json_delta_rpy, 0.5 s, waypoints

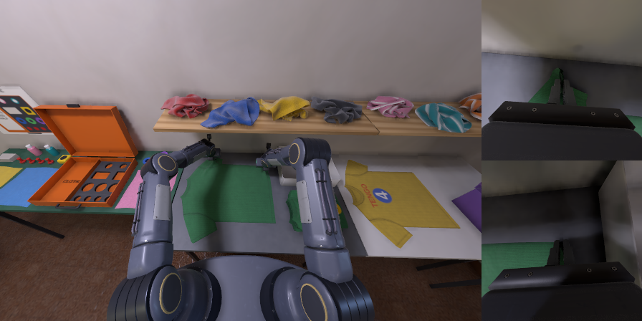R 688 -141 18, 50 -1 -86, -2 -100 0, 6. L 765 174 17, 51 -1 -86, -2 -100 0, 5. Base. Head 0 48. Camera 52 0 774, 67 0 -74, 0 -100 0

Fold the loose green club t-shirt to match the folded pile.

{"right": {"position": {"x": 0.1, "y": 2.8, "z": -3.9}, "rotation": {"roll": 0.1, "pitch": 0.4, "yaw": 0.0}}, "left": {"position": {"x": -0.8, "y": 0.1, "z": -4.0}, "rotation": {"roll": 0.0, "pitch": 0.4, "yaw": 0.0}, "grip": 0.06}, "base": {"forward": 0.0, "left": 0.1, "turn_left": 0.0}, "head": {"pan": 0.1, "tilt": 0.0}}
